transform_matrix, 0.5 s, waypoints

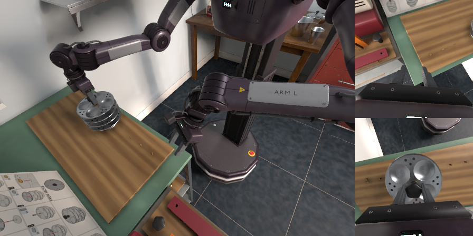R 644 -327 977, 0 0 -100, -10 100 0, 38. L 513 93 947, 48 -14 -86, -28 -96 0, 42. Base. Camera 659 354 1460, -35 -53 -77, -77 63 -9
right matrix: -0.995 -0.095 0.004 0.644 -0.095 0.995 -0.004 -0.327 -0.004 -0.004 -1.000 0.977; gripper: 0.038
left matrix: 0.828 -0.285 0.484 0.513 -0.246 -0.959 -0.143 0.093 0.504 -0.001 -0.863 0.947; gripper: 0.042
base: 0.000 0.000 0.000

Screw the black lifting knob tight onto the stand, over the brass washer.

right matrix: -1.000 -0.001 0.003 0.644 -0.001 1.000 0.003 -0.326 -0.003 0.003 -1.000 0.975; gripper: 0.049
left matrix: 0.828 -0.285 0.483 0.513 -0.244 -0.959 -0.146 0.093 0.505 0.003 -0.863 0.947
